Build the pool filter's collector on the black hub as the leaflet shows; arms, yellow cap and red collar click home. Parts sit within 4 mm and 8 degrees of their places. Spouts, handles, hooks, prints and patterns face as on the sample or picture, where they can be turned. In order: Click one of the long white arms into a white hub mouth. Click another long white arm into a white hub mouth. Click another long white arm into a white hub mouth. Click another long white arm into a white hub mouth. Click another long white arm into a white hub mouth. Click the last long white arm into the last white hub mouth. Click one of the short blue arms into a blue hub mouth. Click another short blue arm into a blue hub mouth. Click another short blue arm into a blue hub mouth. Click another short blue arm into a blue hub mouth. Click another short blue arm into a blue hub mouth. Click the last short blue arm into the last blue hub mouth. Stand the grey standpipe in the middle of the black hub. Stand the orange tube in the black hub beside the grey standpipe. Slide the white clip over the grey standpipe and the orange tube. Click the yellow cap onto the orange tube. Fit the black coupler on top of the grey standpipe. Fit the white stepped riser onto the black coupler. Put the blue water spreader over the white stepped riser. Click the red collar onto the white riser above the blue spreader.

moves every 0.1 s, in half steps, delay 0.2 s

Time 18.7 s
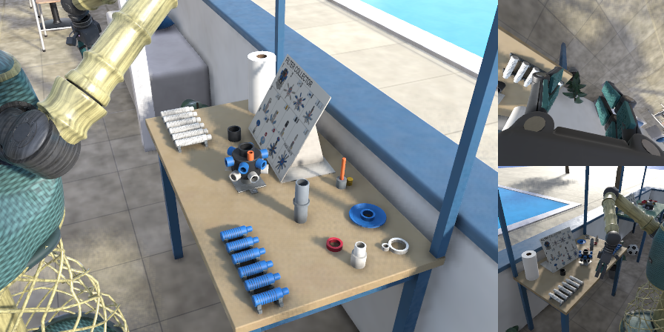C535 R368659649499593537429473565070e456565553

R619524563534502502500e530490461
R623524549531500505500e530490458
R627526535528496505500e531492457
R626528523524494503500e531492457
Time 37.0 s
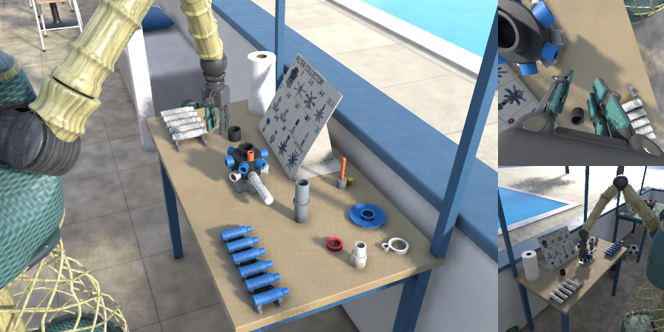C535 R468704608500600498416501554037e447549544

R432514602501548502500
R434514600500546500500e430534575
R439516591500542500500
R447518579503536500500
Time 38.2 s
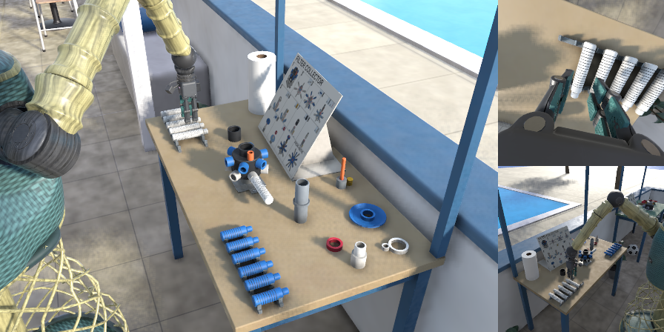C535 R441717648500600499463501593037e421565575

hold
hold
hold
R500508500
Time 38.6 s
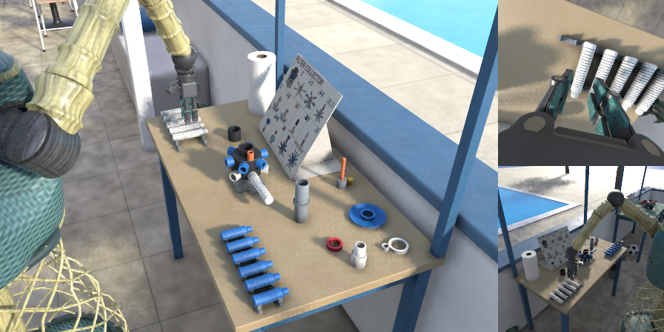C535 R441717648500600499463501593037e421565575

R500518500
R500536500
R500550500
R500560500
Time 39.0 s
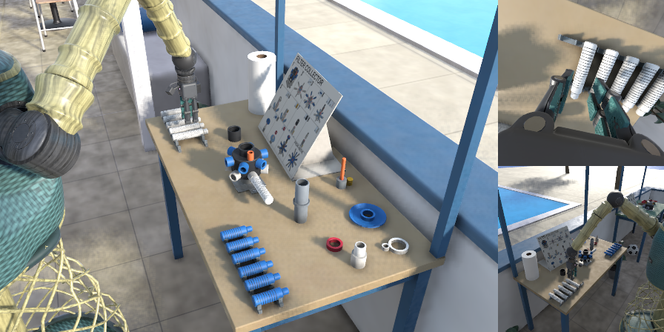C535 R441720648500600499463501593037e421568576

R500562500
R499552498
R500540500
R500526500
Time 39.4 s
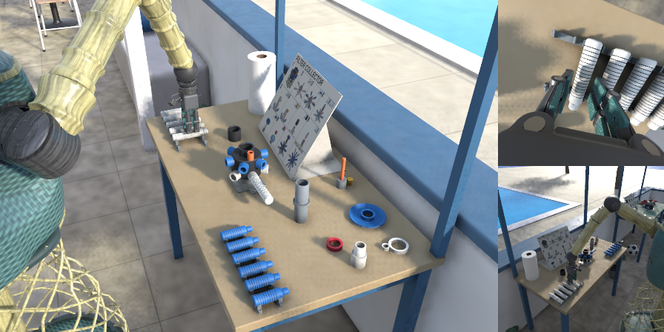C535 R441731648500600498463501593037e423575580

R500518500
R500508500
hold
R499498498499500498463
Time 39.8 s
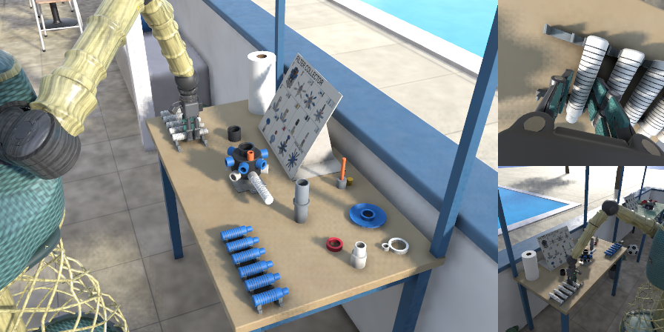C535 R441738648500600499463501593037e423580583

hold
R500500500
hold
hold
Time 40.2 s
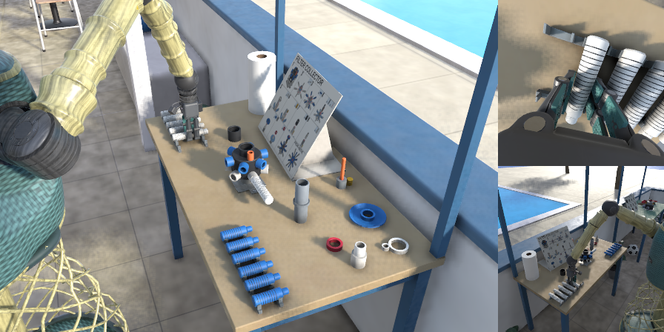C535 R441738648500600498463502593027e422580583

hold
R500490500
R500478500
R502458499
R507444499500496500500
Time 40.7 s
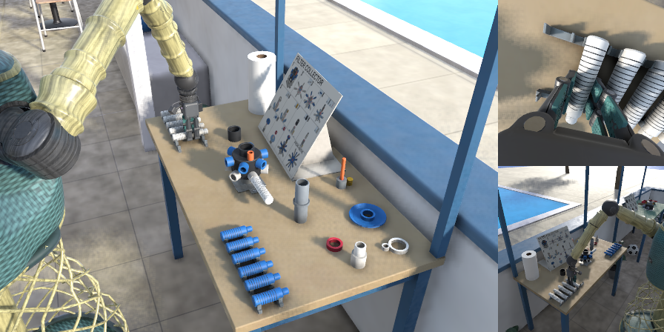C535 R441737648500600498463502593027e422578583

R519444497497490500500
R527456495496486498500
R532470494496484498500e522486483
R533478495496482498500e524492485
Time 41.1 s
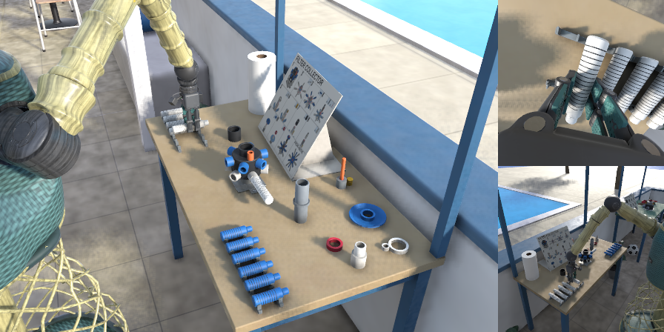C535 R444726647501600497458503591027e423571578

R545476490495476497500e528492483
R561468481493466495500
R579462468492454494500
R592460459491444489500
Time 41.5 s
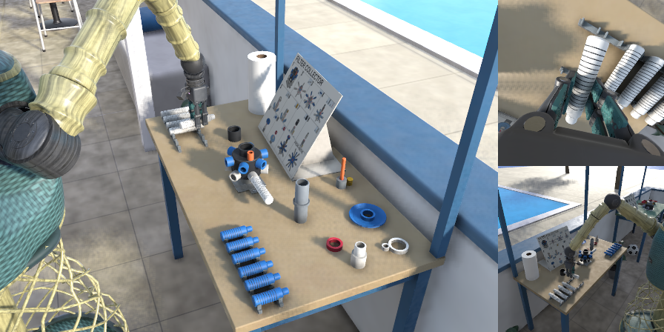C535 R453720646503600494444507582027e430569574

R600462447491438487500
R600464439491432484500
R597470431493430483500e536464447
R593474424494430481500
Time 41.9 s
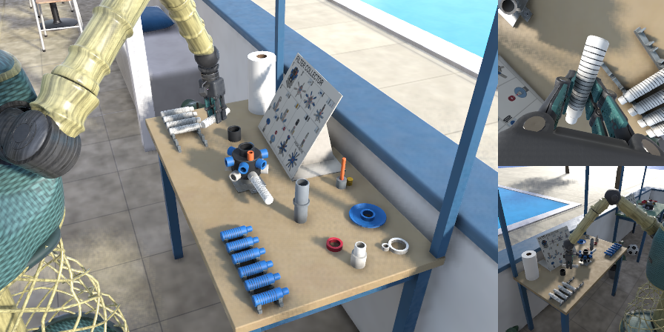C535 R471713637512599491418515556027e437565567

R589482417497430481500
R585486415498430483500
R580488412501428483500
R577492409504428483500
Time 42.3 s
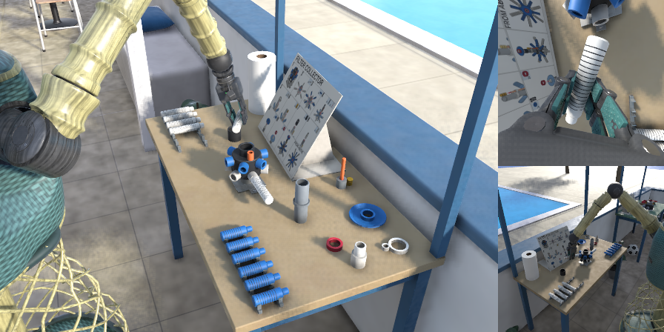C535 R494707619529596500404529499027e446554551

R576496404507430483500
R572500403508430485500
R569500403511430485500e478498514
R569498405512432487500e499510514
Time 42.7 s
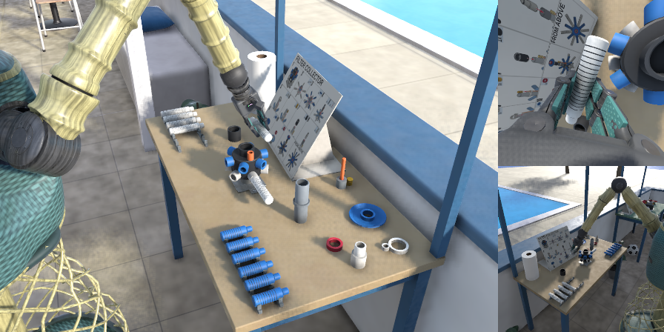C535 R511706598534592521422540452027e448548542

R570498407512430487500e550516472
R568506411513432491500e592520432
R559528425513442494500e603538429
R545548448512452495500
